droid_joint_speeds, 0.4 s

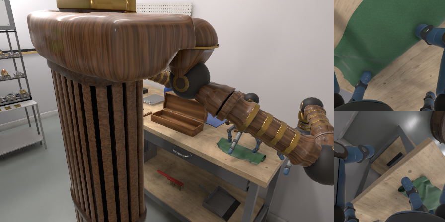R joints 75 67 -89 103 67 -95 -68, 615 -483 103, 0 0 -100, -7 100 0, 84, tips 0 -52 179, 146 0 158, 0 52 179, -146 0 158. L joints -3 65 -82 68 64 -88 -17, 667 -193 33, -1 0 -100, -6 100 0, 130, tips 0 75 179, 146 0 157, 1 -75 179, -146 0 158. Torso joints 464. Base. Camera -436 -684 724, 64 66 -40, 73 -69 3

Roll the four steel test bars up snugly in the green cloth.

[0.00, 0.00, 0.00, 0.01, 0.00, 0.00, 0.00, 0.57, 0.000, 0.000, 0.000, 0.000, 0.000, 0.000, 0.000, 0.000, 0.000, 0.000, 0.000, 0.000, -0.06, 0.07, 0.08, -0.20, 0.04, -0.01, -0.16, 0.34, 0.000, 0.000, 0.000, 0.000, 0.000, 0.000, -0.002, 0.002, 0.001, 0.000, 0.000, 0.000, 0.000, 0.000, 0.000, 0.000]
